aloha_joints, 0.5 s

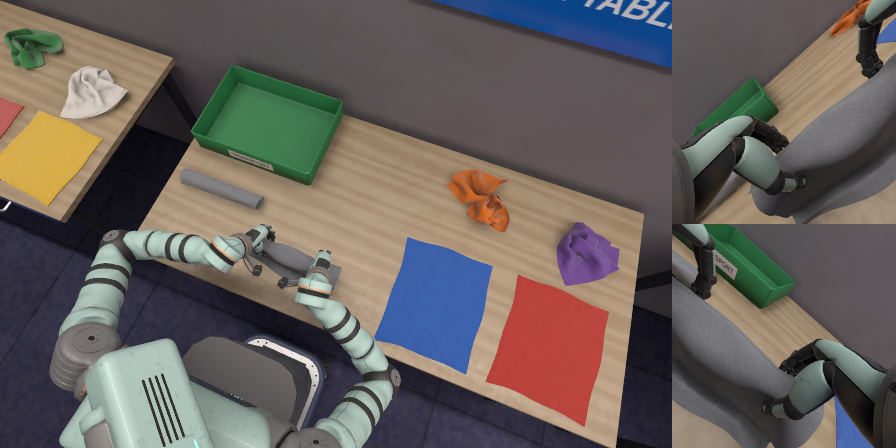R joints 39 26 -35 123 60 -124 101, 453 -70 106, 0 14 -99, 100 0 0, 33, tips 11 12 105, 17 57 106, 3 57 105. L joints 52 44 -51 125 65 -109 113, 456 90 107, 0 -14 -99, -100 0 0, 31, tips 13 -14 105, 19 -57 106, 4 -58 105. Torso joints 244. Base. Camera 247 -209 1122, 31 13 -94, 39 -92 0
[0.908, 0.773, -0.891, 2.182, 1.136, -1.894, 1.968, 0.39, 0.013, -0.014, 0.105, 0.019, -0.057, 0.106, 0.004, -0.058, 0.105, 0.681, 0.446, -0.619, 2.147, 1.048, -2.160, 1.769, 0.41, 0.011, 0.012, 0.105, 0.017, 0.057, 0.106, 0.003, 0.057, 0.105, 0.244, 0.000, 0.000, 0.000]

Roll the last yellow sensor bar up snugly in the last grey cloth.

[0.908, 0.773, -0.890, 2.183, 1.138, -1.895, 1.968, 0.20, 0.014, -0.038, 0.099, 0.017, -0.042, 0.101, 0.004, -0.050, 0.102, 0.681, 0.446, -0.618, 2.148, 1.048, -2.162, 1.771, 0.23, 0.014, 0.036, 0.099, 0.017, 0.042, 0.101, 0.003, 0.050, 0.103, 0.244, 0.000, 0.000, 0.000]
